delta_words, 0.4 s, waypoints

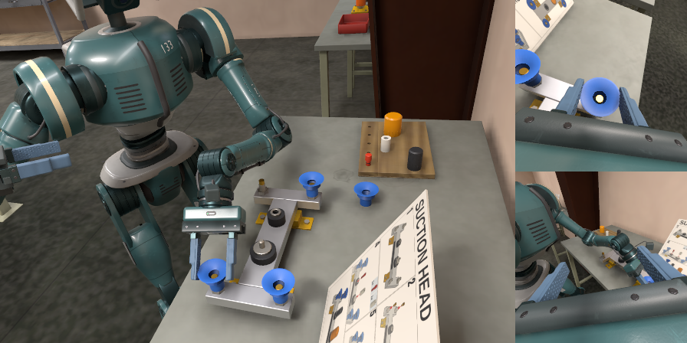R -385 313 568, 81 18 55, 58 -20 -79, 110. L -154 549 483, -9 63 -77, -99 1 13, 54. Base. Camera 1500, -7 57 82, 99 13 0

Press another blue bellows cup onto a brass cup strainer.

R near 1 tipaway 0 L right 1 down 16 tipaway 1 close 8 B500500500
